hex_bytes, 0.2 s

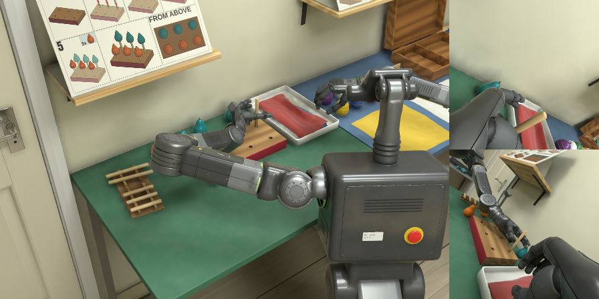R 333 956 1423, -49 87 4, -86 -50 8, 26, tips 15 26 125, 21 67 126, 4 68 125, -12 68 122, -27 69 109. L 115 980 1449, 83 10 56, 56 -13 -81, 96, tips 16 12 123, 24 -106 124, 6 -103 126, -10 -40 64, -21 -39 59. Base. Camera 1083, 0 62 78, 100 0 0

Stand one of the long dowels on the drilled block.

800800800800800800B858008008008008008008008008008008008008008008008008008008008008000007EF80180680780380C80080080080080080E800800800800800800
